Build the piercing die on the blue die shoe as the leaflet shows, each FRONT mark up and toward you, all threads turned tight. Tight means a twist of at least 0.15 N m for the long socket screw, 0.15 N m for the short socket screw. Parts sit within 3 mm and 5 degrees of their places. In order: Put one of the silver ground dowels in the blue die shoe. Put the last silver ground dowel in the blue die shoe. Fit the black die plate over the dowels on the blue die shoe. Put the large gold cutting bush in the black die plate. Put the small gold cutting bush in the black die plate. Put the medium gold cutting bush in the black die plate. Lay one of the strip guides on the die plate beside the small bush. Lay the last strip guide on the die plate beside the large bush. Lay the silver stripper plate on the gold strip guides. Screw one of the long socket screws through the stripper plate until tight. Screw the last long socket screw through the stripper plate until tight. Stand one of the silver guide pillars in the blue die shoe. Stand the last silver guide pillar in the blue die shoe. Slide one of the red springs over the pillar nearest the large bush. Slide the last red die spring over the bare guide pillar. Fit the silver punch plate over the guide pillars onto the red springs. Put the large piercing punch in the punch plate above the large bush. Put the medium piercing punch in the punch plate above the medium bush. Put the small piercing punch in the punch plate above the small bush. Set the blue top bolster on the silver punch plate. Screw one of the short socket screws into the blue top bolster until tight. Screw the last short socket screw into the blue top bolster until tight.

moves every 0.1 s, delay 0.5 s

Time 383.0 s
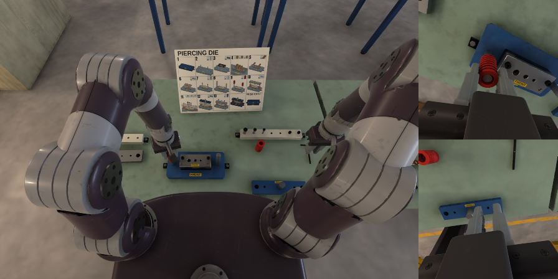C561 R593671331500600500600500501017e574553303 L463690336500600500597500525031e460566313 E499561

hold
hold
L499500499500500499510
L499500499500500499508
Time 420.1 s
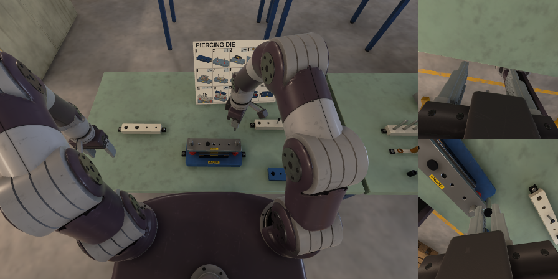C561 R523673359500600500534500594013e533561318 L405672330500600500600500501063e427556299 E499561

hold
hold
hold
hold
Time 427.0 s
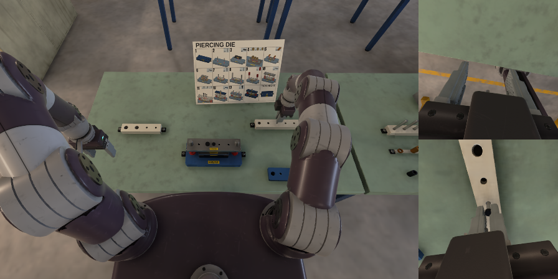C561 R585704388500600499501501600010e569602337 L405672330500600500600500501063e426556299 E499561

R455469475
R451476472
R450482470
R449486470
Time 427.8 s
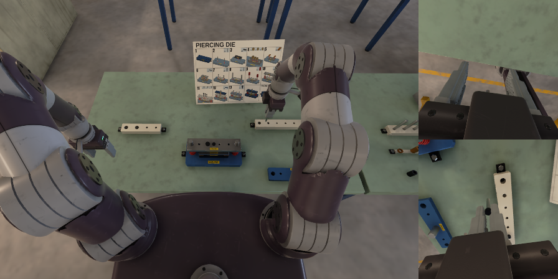C561 R562678376501600501501499600010e557572329 L405672330500600500600500501063e427556299 E499561

R448501470
R451505472
R464510479
R479512487
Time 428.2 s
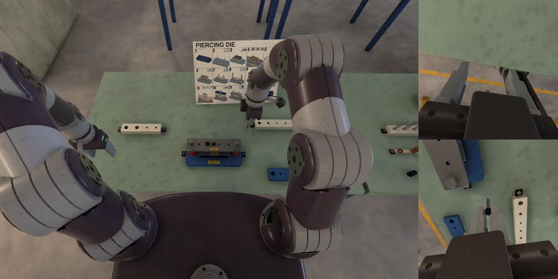C561 R538674363501600500501500600010e544563321 L405672330500600500600500501063e427556299 E499561

R492509493
hold
hold
hold
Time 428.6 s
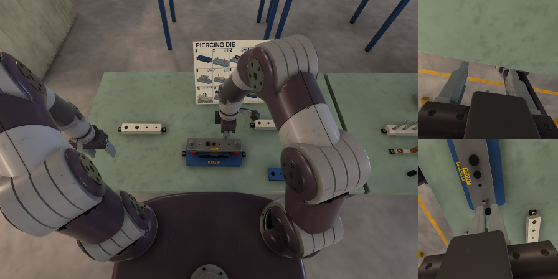C561 R517675352501600501501499600010e530560315 L405672330500600500600500501063e427556300 E499561

R499503500
R498507501499500501500
R499507500
R501505499
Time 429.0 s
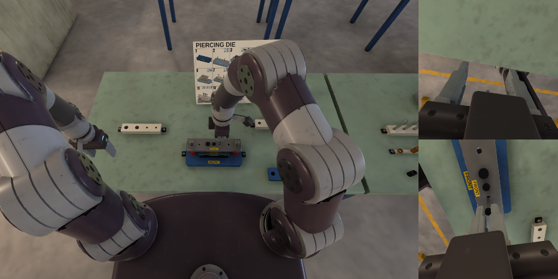C561 R513679349500600500502500600010e526562315 L405672330500600500600500501063e427556299 E499561

R501502499
R501500499
hold
hold
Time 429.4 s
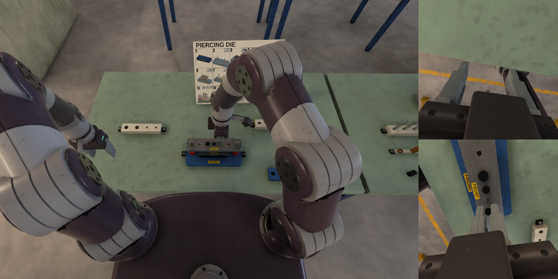C561 R512681350500600499502501600010e526563316 L405672330500600500600500501063e427556299 E499561

R501512499
R501525499
R501526499
R500522499
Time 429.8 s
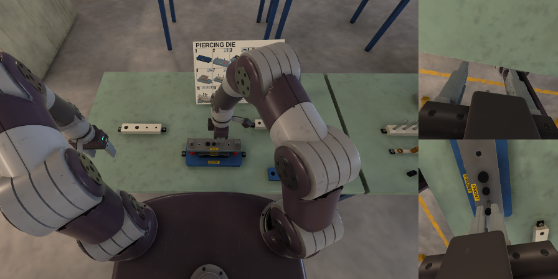C561 R512682350499600499502501600010e526565317 L405672330500600500600500501063e427556299 E499561

R500511499
R500502499
hold
hold
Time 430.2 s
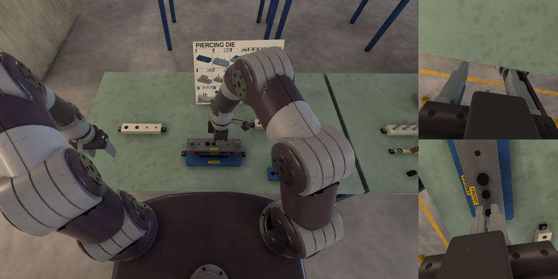C561 R512688350500600499502501600010e525568319 L405672331500600500600500501063e427556300 E499561

R500500499500500501510
R500500499500500500509
R500500499500500500500
hold
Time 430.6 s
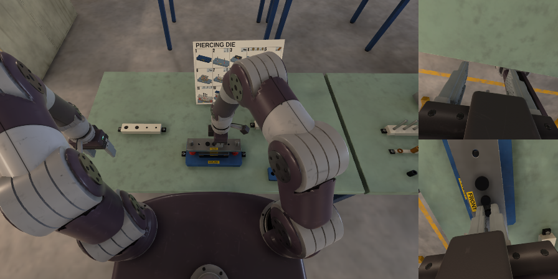C561 R512692350500600499502501600010e524573321 L405672330500600500600500501063e427556299 E499561

hold
hold
hold
hold
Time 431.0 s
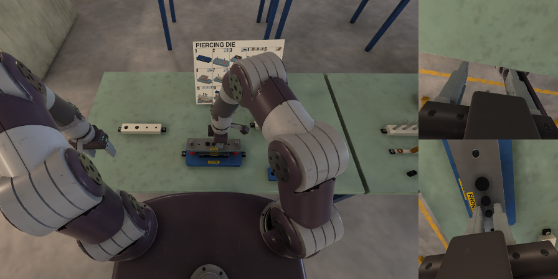C561 R512693350500600499502501600019e524573321 L405672330500600500600500501063e427556299 E499561

R502499499
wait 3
R504487498
R510476496
R527475491
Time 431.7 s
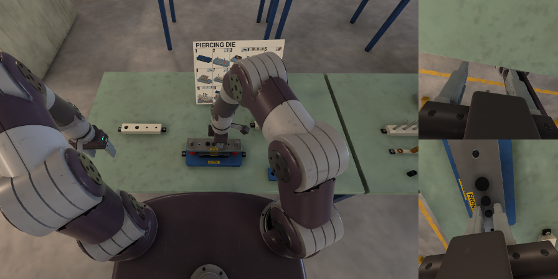C561 R513692350499600499502501600019e524573321 L405672330500600500600500501063e427556299 E499561

R544479486500500500540
R555486483500500500540
R560494482500500499540
R561500484500500499523
R561504487
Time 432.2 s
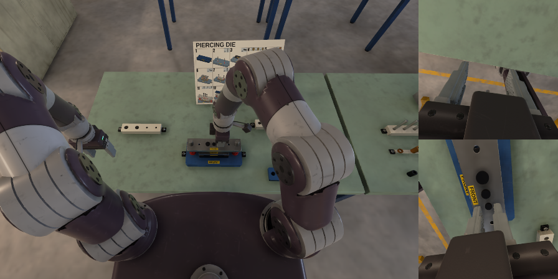C561 R515687349499600499502501600019e526568319 L405672330500600500600500501063e427556299 E499561

R561507491500501498500
R562509493
R561512494
R562515493
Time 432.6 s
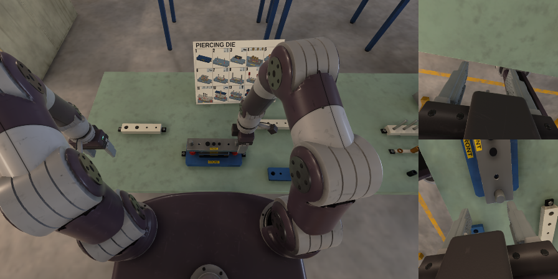C561 R536681343499600500501500600059e540560315 L405672330500600500600500501063e427556300 E499561

R560519492
R555522488
R542527477
R526531468
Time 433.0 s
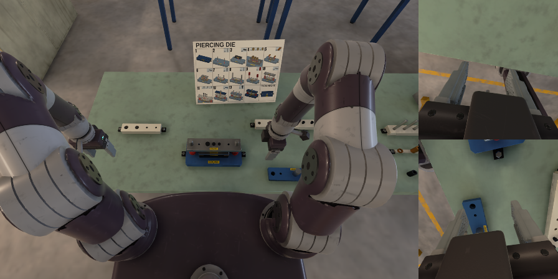C561 R562684338499600500502500600071e558561315 L405672330500600500600500501063e427556300 E499561

R512529473500500498500
R503524483
R500514492
hold
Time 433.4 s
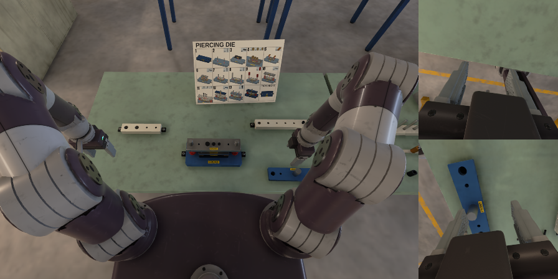C561 R587692335498600500502500600071e576569314 L405672330500600500600500501063e426556299 E499561

hold
R500499498
hold
hold
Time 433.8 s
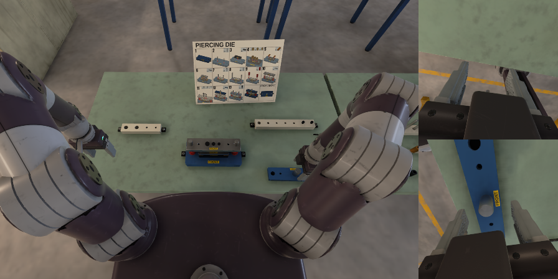C561 R594705325499600500502500600071e585579314 L405672330500600500600500501063e426556300 E499561

hold
R499500500
hold
hold
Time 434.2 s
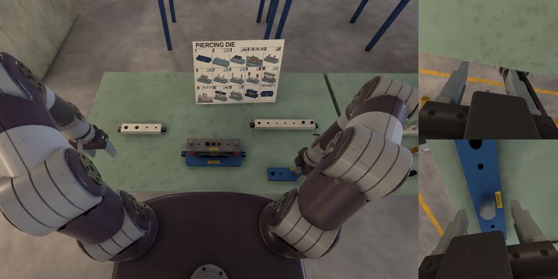C561 R594706324500600500502500600071e586580313 L405672330500600500600500501063e426556299 E499561

hold
R499510498
R498522498500501501500
R498524498
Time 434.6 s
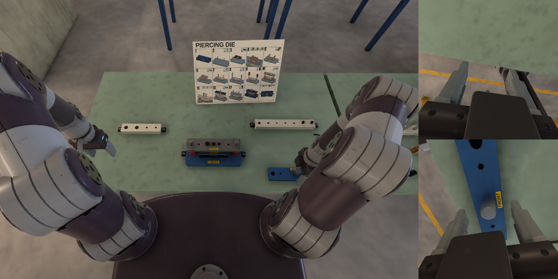C561 R594706324500600500502500600071e586580314 L405672330500600500600500501063e426556300 E499561

R500520499
R500512499
hold
hold
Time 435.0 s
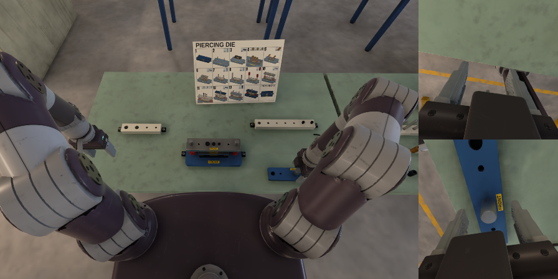C561 R594711324499600499503501600071e587585315 L405672330500600500600500501063e426556300 E499561

R500499499500500500460
R500499499500500500460
R500499499500500500460
R500499499500500500490
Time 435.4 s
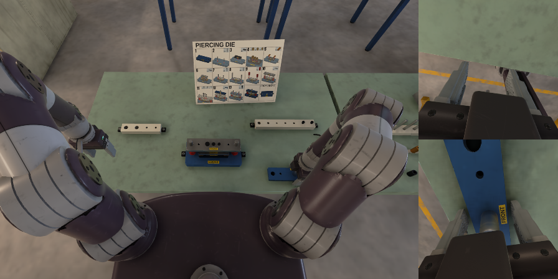C561 R593717324499600500503500600071e587591315 L405672330500600500600500501063e426556299 E499561

R500499499500500500490
R500499499500500500490
hold
hold
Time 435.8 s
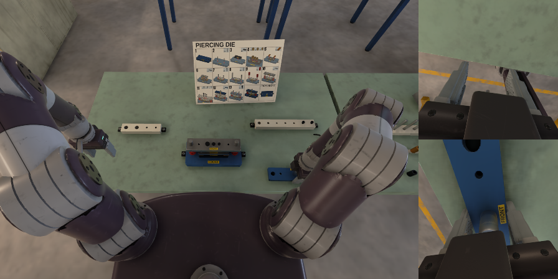C561 R593717324499600500503500600056e587591315 L405672330500600500600500501063e426556299 E499561

hold
hold
R500488500
R500476503e499477502 Le500500499
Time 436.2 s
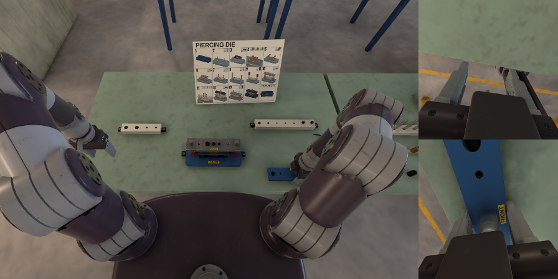C561 R594717324499600500503500600056e587591315 L405672330500600500600500501063e426556299 E499561

R503463517501501499500
R502453528501504500500
R495454536501515500500
R484462535500526499500
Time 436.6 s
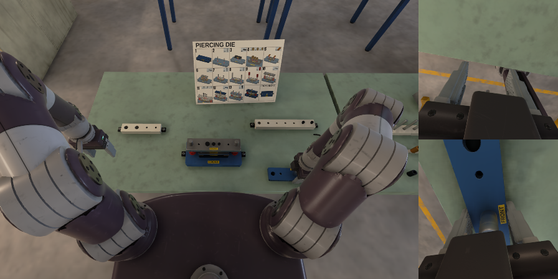C561 R593717323499600499503501600055e587591315 L405672330500600500600500501063e426556299 E499561

R468467525500534499500
R454469514501540500500
R447473505500542501500
R445475503500542501500
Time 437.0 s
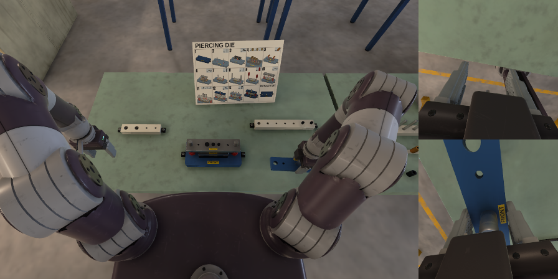C561 R593702332498600500510500600056e584580316 L405672330500600500600500501063e426557299 E499561

R444478501501542500500
R445486498500543501500
R448483496500543501500
R450480496501543501500
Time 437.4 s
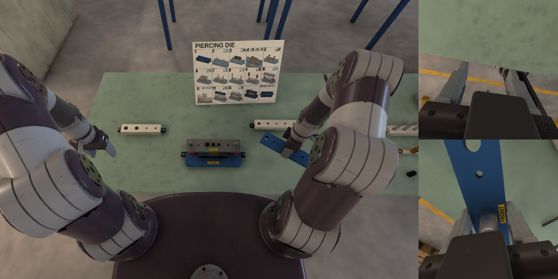C561 R575690341500600499570501572056e567567318 L405672330500600500600500501063e426556298 E499561

R452483497501543501500
R455488498500543501500
R456489504500543501500
R457490509501542501500
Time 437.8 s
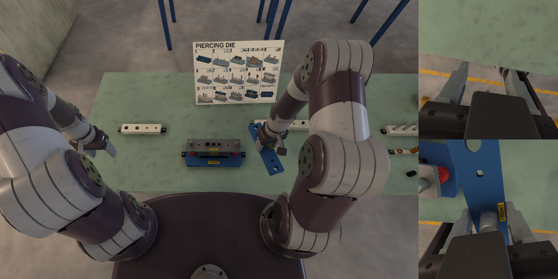C561 R555685341500600499598500520056e554563318 L405673330500600500600500501063e427556299 E499561

R458492511501542501500
R458493511501543501500
R462495511501543501500
R467498509501539501500
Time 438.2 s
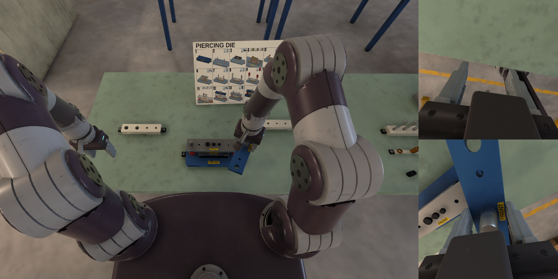C561 R534680341501600499587499452056e540559315 L405673330500600500600500501063e427556299 E499561

R477502506501528501500
R486504504501516501500
R494501502501508501500
hold
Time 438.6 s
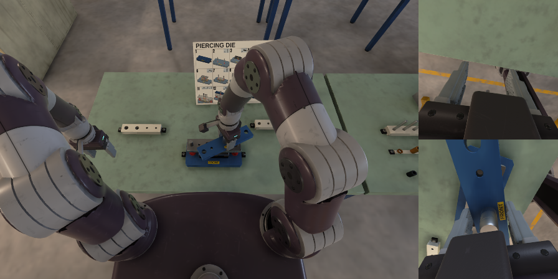C561 R516680346501600500537499407056e529561314 L405673330500600500600500501063e427556299 E499561

hold
hold
hold
hold
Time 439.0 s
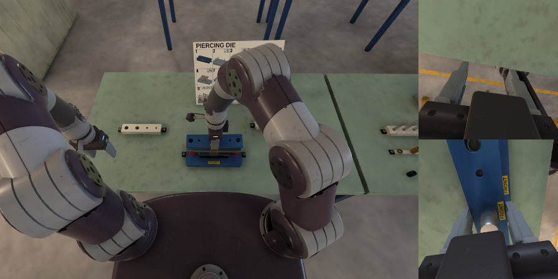C561 R507683349501600500499500400056e522565316 L405673330500600500600500501063e427556299 E499561

R501497500499500500500
R501499500498500500500
hold
hold
hold
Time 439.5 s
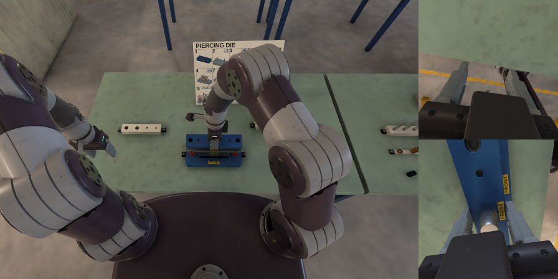C561 R507683349500600500499500400056e522566317 L405673330500600500600500501063e427556299 E499561

hold
hold
R501502499
R501508499
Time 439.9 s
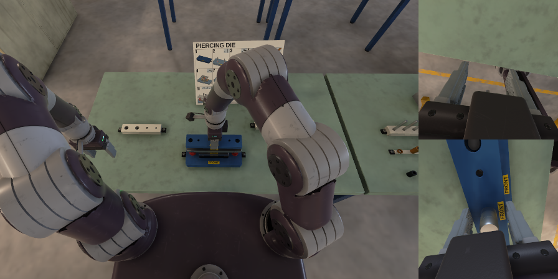C561 R507685349500600498498498400056e522567318 L405673330500600500600500501063e427556299 E499561

R501508499
R501504498
R501499498
hold
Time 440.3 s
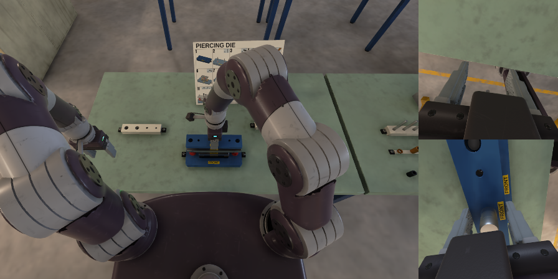C561 R507685349500600498498498400056e522567318 L405673330500600500600500501063e427556299 E499561

hold
hold
R501500499500500500510
R501500499500500500507
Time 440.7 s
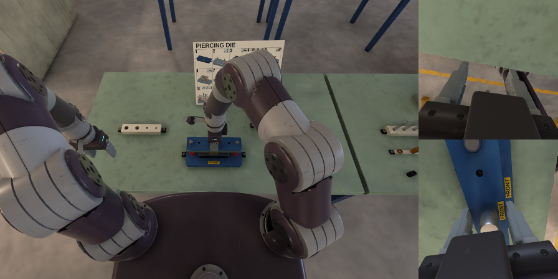C561 R507690349501600498498498400056e521571320 L405673330500600500600500501063e427556299 E499561

hold
hold
hold
hold
hold
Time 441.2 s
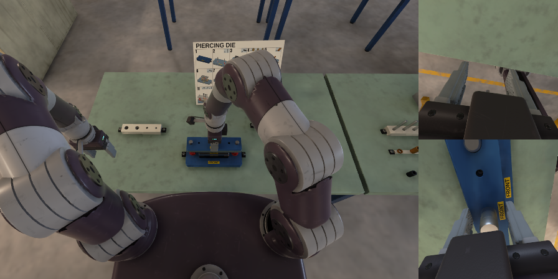C561 R507690350500600499499499400065e521571320 L405673330500600500600500501063e427557299 E499561

R501499498
hold
hold
R502499499
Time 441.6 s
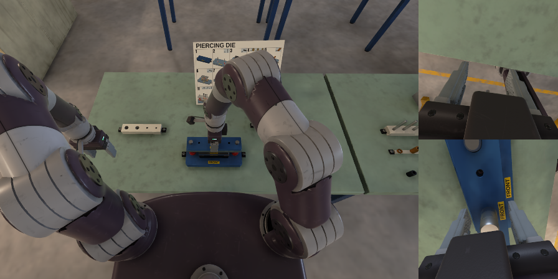C561 R507690350501600498499498400063e521572320 L405673330500600500600500501063e427557299 E499561

hold
hold
hold
R501490498
R501479499
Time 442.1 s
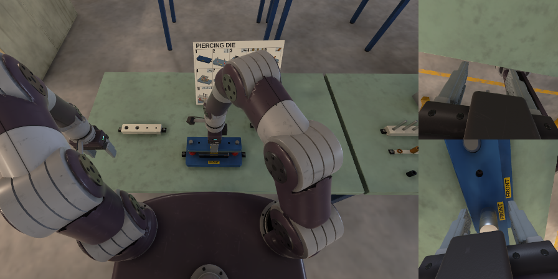C561 R507690349501600498499498400063e521572320 L405673330500600500600500501063e427557299 E499561

R501470499
R501465499
R501468499
R501475498
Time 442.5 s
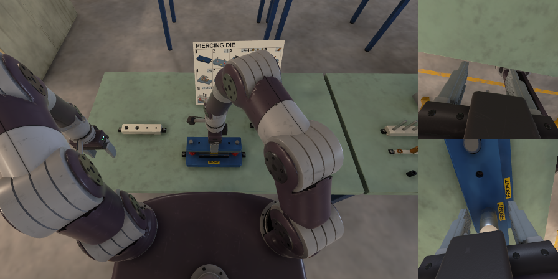C561 R508690349501600498499498400063e521571320 L405673330500600500600500501063e427557299 E499561

R501485499
hold
hold
hold
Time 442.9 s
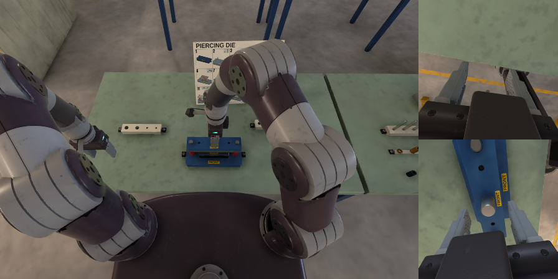C561 R507677350500600499499499400063e523563316 L405673330500600500600500501063e427557299 E499561

B500499500
B503491500
B507477500
B511465501
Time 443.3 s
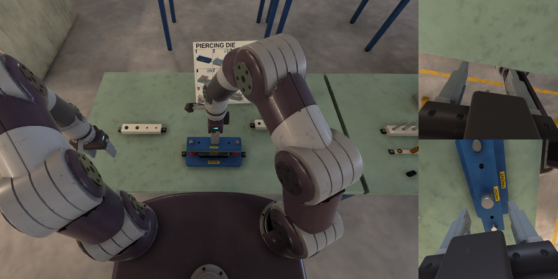C561 R507672349500600498499498400063e524558313 L405673330500600500600500501063e427557299 E499561

B513459501
B512463500
B508475500
hold
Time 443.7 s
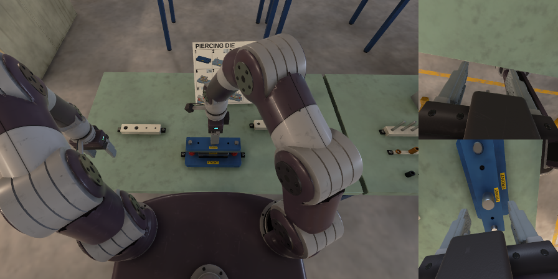C561 R509671350501600498499498400063e526558313 L407673331501600500600499501063e428557300 E499561

hold
hold
hold
hold
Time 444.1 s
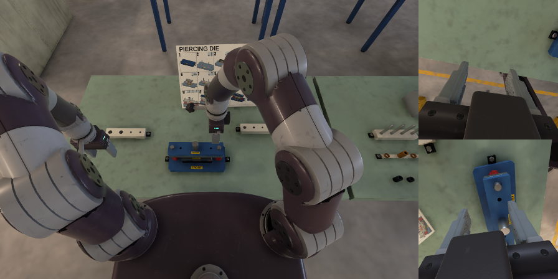C561 R506672349499600498499498400063e520558311 L404672330499600500600501501063e423557298 E499561

hold
hold
hold
hold
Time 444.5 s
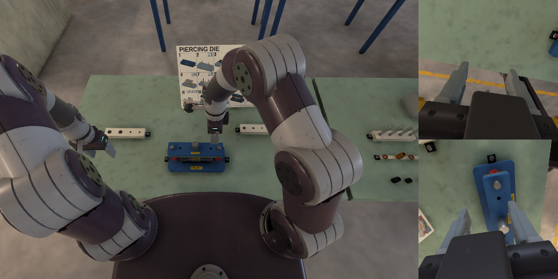C561 R508671349501600498499498400063e527558313 L406673330501600500600499501063e429557300 E499561

hold
R514500504500487500466
R530501510500472501500
R543502514500462501500
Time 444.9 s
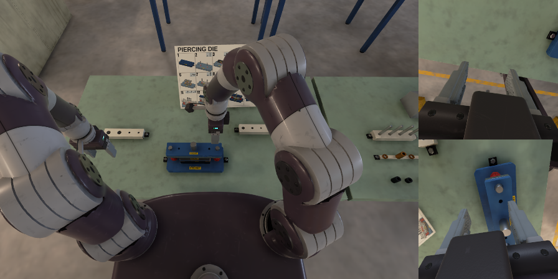C561 R507672349500600498499498400063e524558312 L405673330500600500600500501063e426557299 E499561

R551504517501456500500
R555505519501455500500
R558506520500454499500
R558507520501455499500
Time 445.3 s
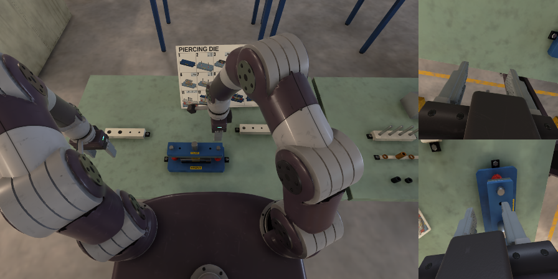C561 R514672352500600498520498402029e528558314 L406673330500600500600500501063e427557299 E499561

R557508520501457499500
R558510520501457499500
R557512519501457499500
R556514519501457499500
